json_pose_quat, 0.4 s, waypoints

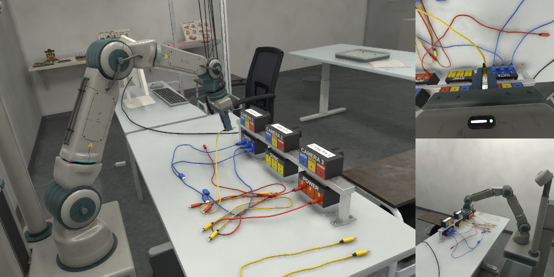R 599 198 176, 23 0 -97, -1 100 -1, 10. Base. Camera 166 -804 609, 30 87 -40, 93 -37 -9
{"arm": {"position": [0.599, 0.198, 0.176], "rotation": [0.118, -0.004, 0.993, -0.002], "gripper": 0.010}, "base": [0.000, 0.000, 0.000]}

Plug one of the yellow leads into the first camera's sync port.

{"arm": {"position": [0.648, 0.272, 0.147], "rotation": [0.122, -0.003, 0.993, -0.001], "gripper": 0.000}}
